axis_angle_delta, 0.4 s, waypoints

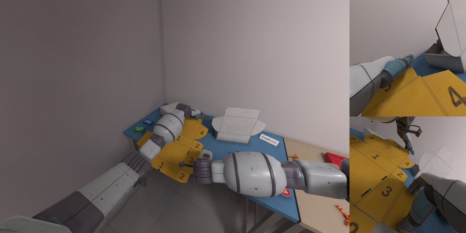R 625 -26 909, 24 -7 -97, 95 -18 24, 95, tips 20 0 153, 30 115 155, 6 115 154. L 971 65 961, 22 -9 -97, -90 35 -24, 0, tips 83 -118 98, 33 -101 130, 7 -105 137. Base. Head 15 33. Camera 142 23 1546, 81 22 -54, 26 -97 0

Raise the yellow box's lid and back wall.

right position: 0.4 -0.3 -1.0; rotation: 0.23 0.97 -0.04 7.5; gripper: 9.1; thumb: 0.1 0.4 0.0; index: 0.0 -0.1 0.0; middle: 0.0 0.0 0.1
left position: -4.5 1.3 7.3; rotation: -0.85 -0.44 -0.29 0.2; index: 0.0 0.1 0.1; middle: 0.0 0.0 0.0
base: 0.0 0.0 0.0
